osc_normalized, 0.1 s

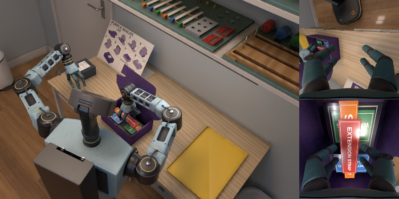R 458 51 842, 0 0 -100, -94 33 0, 55, tips 19 -36 131, 19 36 131, -19 36 131, -19 -35 131. L 459 379 947, -17 -48 -86, 29 81 -51, 61, tips 19 39 131, 19 -38 131, -19 -38 131, -19 38 131. Base. Camera -404 -378 2031, 65 23 -73, 41 -91 8

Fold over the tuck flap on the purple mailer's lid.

[-0.004, -0.014, 0.171, -0.002, 0.002, -0.014, -0.04, 0.000, -0.009, 0.000, 0.000, 0.008, 0.000, 0.000, 0.015, 0.000, 0.000, -0.020, 0.000, 0.000, 0.000, 0.000, 0.000, 0.000, 0.000, -0.09, 0.000, 0.000, 0.000, 0.000, 0.000, 0.000, 0.000, 0.000, 0.000, 0.000, 0.000, 0.000, 0.000, 0.000, 0.000]
